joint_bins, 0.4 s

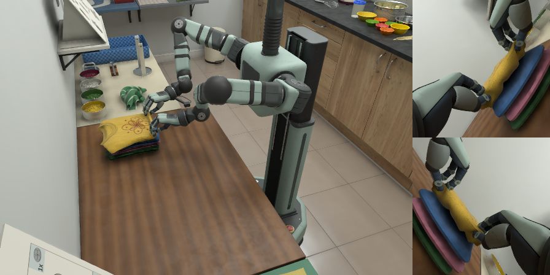R joints 117 40 22 131 -44 62 -94, 524 -146 95, 62 8 -78, 76 21 62, 0, tips 16 39 102, 18 52 106, 5 48 106, -11 41 103. L joints 109 6 60 117 65 69 5, 527 -14 91, 60 -10 -79, -76 24 -61, 0, tips 17 -37 103, 17 -49 106, 8 -47 106, -11 -40 102. Torso joints 649. Base. Camera 686 1022 835, -27 -75 -60, -94 34 0

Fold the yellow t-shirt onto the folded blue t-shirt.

126 127 127 128 122 128 123 0 128 128 128 128 128 128 128 128 128 128 128 128 124 127 131 127 137 131 132 0 128 128 128 128 128 128 128 128 128 128 128 128 128 128 128 128
